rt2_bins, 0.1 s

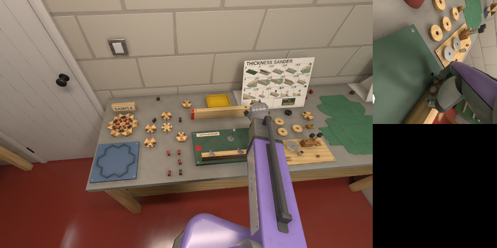R 553 12 47, -51 18 -84, 34 -86 -39, 17, tips 15 24 122, 16 75 123, 7 36 87, -8 32 78, -18 32 70. Base. Camera 27 197 829, 57 20 -80, 33 -94 0

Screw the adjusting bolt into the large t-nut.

0 128 128 128 139 134 128 232 128 131 128 128 124 128 128 128 128 128 128 128 128 128 128 128 128 128
